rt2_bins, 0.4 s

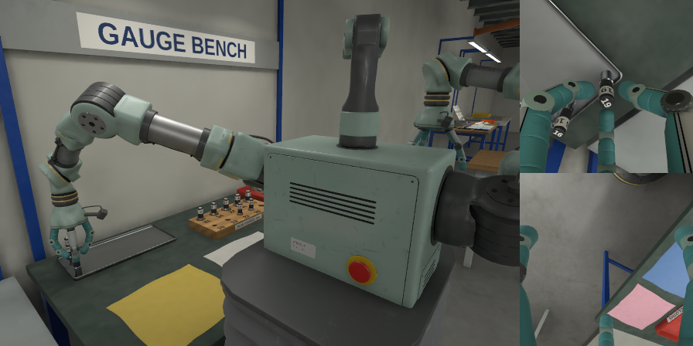R 453 -21 1181, 0 0 -100, 0 100 0, 142, tips 0 -82 147, 71 41 147, -71 41 147. L -239 677 934, 0 0 -100, -26 -96 0, 30, tips 0 23 147, 20 -11 146, -20 -11 146. Base. Camera -482 -213 1372, 73 63 -26, 65 -76 0

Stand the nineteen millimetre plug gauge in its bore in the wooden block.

0 128 128 128 128 128 128 0 128 128 128 128 128 128 128 128 128 128 128 123 128 128 128 201 128 128 128 128 128 128 128 128 128 128 128 128
